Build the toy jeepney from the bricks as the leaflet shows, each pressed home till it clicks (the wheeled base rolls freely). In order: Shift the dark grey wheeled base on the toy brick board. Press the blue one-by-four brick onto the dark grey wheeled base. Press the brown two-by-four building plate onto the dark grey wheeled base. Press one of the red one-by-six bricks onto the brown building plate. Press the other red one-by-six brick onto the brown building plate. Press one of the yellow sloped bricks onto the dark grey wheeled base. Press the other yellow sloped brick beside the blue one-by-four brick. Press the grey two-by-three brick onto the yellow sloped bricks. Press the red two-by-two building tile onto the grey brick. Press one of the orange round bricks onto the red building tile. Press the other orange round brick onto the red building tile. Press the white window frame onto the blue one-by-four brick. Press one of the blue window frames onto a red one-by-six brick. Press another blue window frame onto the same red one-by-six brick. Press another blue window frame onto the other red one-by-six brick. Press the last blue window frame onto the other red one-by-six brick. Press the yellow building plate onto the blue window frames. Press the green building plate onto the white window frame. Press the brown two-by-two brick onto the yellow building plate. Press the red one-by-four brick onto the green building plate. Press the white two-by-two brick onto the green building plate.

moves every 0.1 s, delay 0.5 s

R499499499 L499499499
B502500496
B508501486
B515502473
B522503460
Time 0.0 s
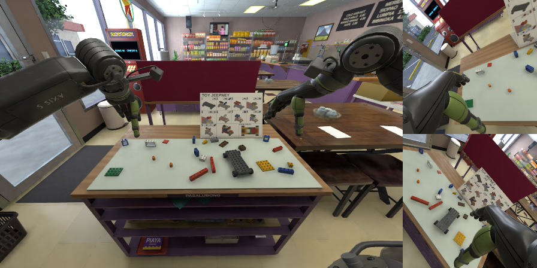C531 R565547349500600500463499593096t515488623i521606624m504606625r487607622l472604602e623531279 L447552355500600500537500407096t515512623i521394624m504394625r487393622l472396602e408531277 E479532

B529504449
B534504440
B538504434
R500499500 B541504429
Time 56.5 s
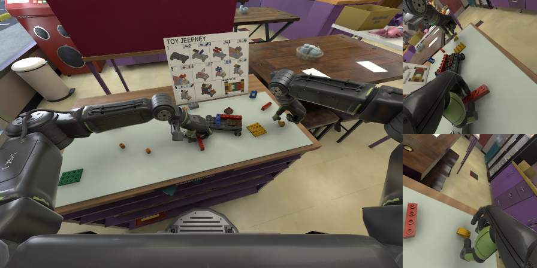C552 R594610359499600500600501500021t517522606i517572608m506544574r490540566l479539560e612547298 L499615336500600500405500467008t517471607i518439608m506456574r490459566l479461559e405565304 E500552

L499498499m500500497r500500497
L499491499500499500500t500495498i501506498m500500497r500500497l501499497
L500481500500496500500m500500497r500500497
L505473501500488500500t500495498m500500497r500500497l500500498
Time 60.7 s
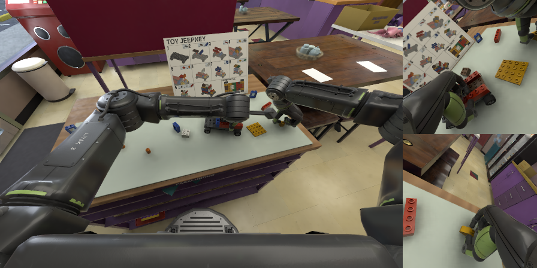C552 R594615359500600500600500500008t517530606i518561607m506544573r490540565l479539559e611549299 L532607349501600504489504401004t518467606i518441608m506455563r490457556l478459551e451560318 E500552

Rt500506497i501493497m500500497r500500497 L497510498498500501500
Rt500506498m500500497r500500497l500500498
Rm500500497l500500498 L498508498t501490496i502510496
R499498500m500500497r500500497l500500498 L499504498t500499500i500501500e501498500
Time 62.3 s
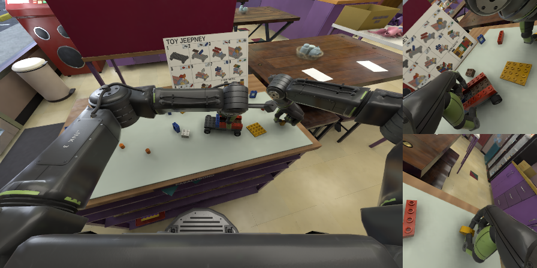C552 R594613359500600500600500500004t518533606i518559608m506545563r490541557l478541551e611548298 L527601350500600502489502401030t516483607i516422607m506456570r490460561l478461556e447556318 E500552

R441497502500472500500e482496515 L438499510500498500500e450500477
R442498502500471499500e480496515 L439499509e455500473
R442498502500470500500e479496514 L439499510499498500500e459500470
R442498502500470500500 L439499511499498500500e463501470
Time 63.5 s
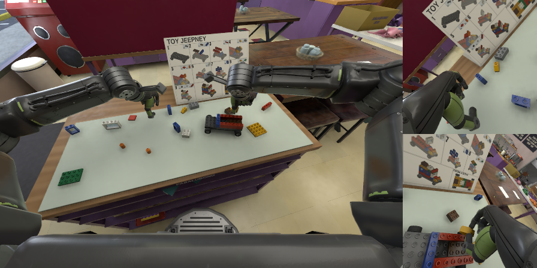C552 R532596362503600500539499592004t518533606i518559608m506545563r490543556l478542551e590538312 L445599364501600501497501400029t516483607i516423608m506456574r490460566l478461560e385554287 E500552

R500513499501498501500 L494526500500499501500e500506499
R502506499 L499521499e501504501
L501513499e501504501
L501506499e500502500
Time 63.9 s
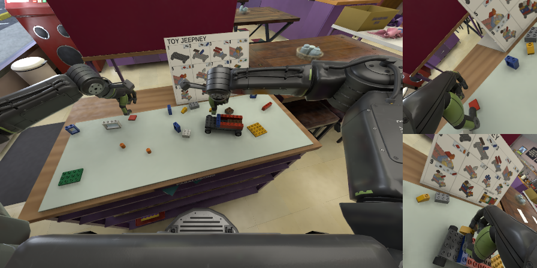C552 R515598363503600502515498599004t518533606i518559608m506545563r490543556l478542551e583539315 L423601367500600500499500400029t516483607i516423608m506456574r490460566l478461560e380555279 E500552

hold
hold
R501499499
hold
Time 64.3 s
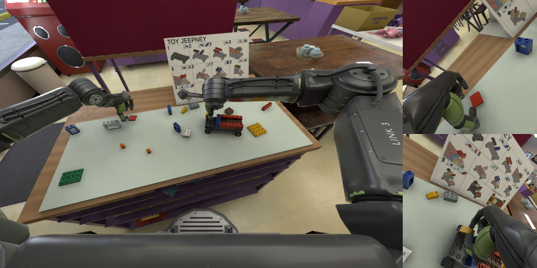C552 R513604363502600502510498599004t518533606i518559608m506545563r490543556l478542551e582542316 L418612368500600500500500400029t516483607i516423608m506456574r490460566l478461560e379558277 E500552

hold
R502499499 L502498499
L503498499
hold
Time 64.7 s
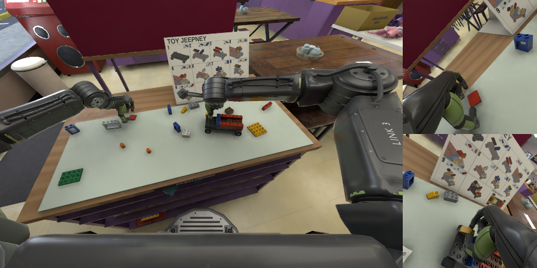C552 R513604363502600502510498599004t518533606i518559608m506545563r490543556l478542551e582542316 L418613368500600500500500400029t516483607i516423608m506456574r490460566l478461560e379558278 E500552

hold
hold
R501501499
R502503498501500501500
R502503498
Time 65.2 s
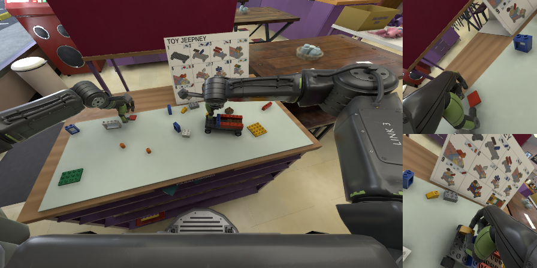C552 R513604363502600502510498599004t518533606i518559608m506545563r490543556l478542551e582542316 L418613368500600500500500400029t516483607i516423608m506456574r490460566l478461560e379558278 E500552

R502501499
R501501500
R501502500
hold
hold
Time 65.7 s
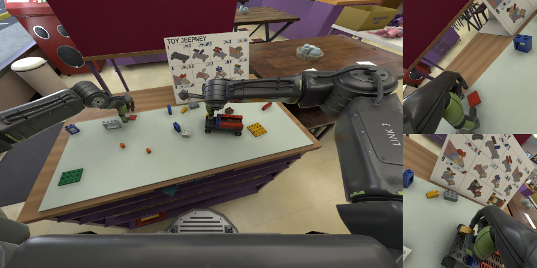C552 R513605362501600503510497599004t518533606i518559608m506545563r490543556l478542551e583543315 L418613368500600500500500400029t516483607i516423608m506456574r490460566l478461560e379558278 E500552

hold
hold
R501501499499500499500
R501504499499500498500
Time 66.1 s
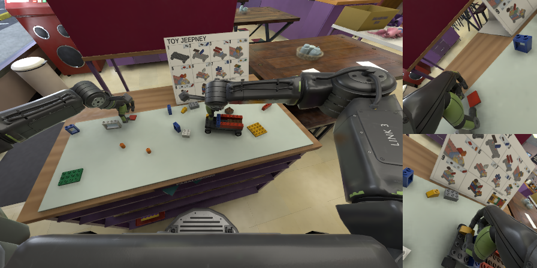C552 R513606363501600503510497599004t518533606i518560608m506545563r490543556l478542551e583544316 L418613368500600500500500400029t516483607i516423608m506456574r490460566l478461560e379558278 E500552

R500505499499500498500t500504498i501493496
R501506498
hold
hold
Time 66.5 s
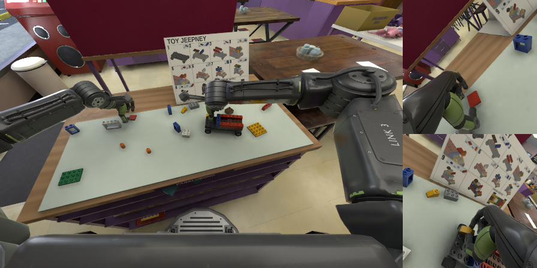C552 R513606363502600502510497599004t517533606i518560608m506545563r490543556l478542551e582544316 L418613368500600500500500400029t516483607i516423608m506456574r490460566l478461560e379558278 E500552

hold
hold
Rt500504499i501493497
R501502499t500502500i501497499
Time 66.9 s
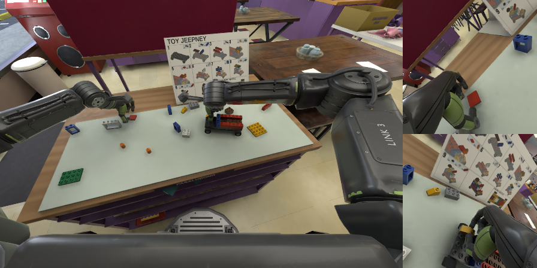C552 R513607363504600502510498599004t517533606i518560607m506545563r490543556l478542551e581544316 L418613368500600500500500400029t516483607i516423608m506456574r490460566l478461560e380558278 E500552

R500500499t500499500i500501500
Rt500497500i500502500
R501498499t500495500i499504500
R501490499t499490501i498512500m500499503r500498502l500499502
R499482500500498500500t499491501m500499506r500499504l500499503e499488499
R490480506500491500500m500500507r500497504l501497504
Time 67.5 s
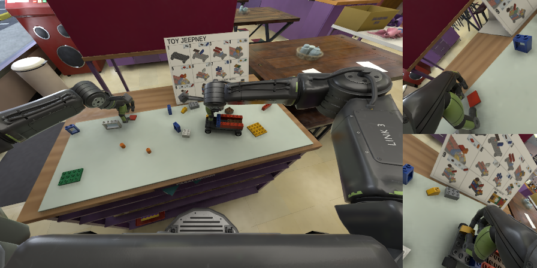C552 R513607363504600502510498599004t517533606i518560607m506545563r490543556l478542551e581544316 L418613368500600500500500400029t516483607i516423608m506456574r490460566l478461560e379558278 E500552

R479482512499483500500i500502500m500500506r500499506l501499505
R470489517499476501500m500500506r500500504
R464495520499470501500r500500504l500500503
R463499521499468501500
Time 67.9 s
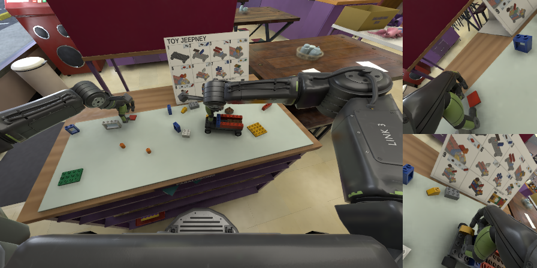C552 R513605363504600501510498599016t517525606i517568607m506544564r490542557l478541552e581542316 L418613368500600500500500400029t516483607i516423608m506456574r490460566l478461560e379558278 E500552

R462500521500467502500r500500502l500500502
R464504520499468502500r500500502
R467507518499471501500
R477515513500477501500
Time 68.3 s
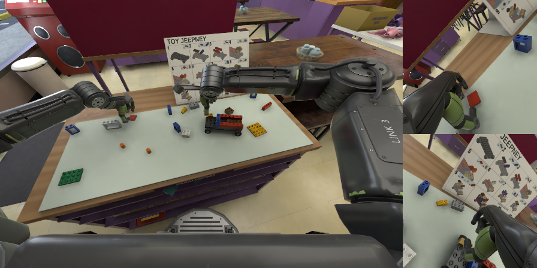C552 R503599369503600501481500598022t517521607i517573607m506544573r490541563l479540557e576542317 L418613368500600500500500400029t516483607i516423608m506456574r490460566l478461560e379558278 E500552

R488523506500482501500
R496522502500489501500e490516500
R500516499500495501500
R501508499
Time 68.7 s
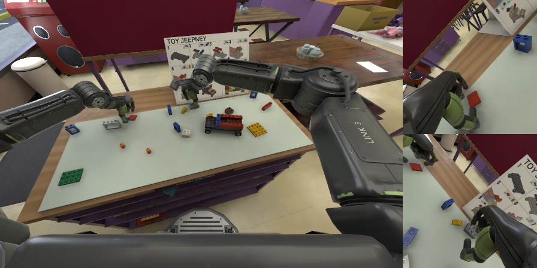C552 R488600377501600500442501581022t517521607i517573607m506544574r490541565l478539559e567547319 L418613368500600500500500400029t516483607i516423608m506456574r490460566l478461560e379558278 E500552

hold
hold
hold
R502504501t501512500i501489501
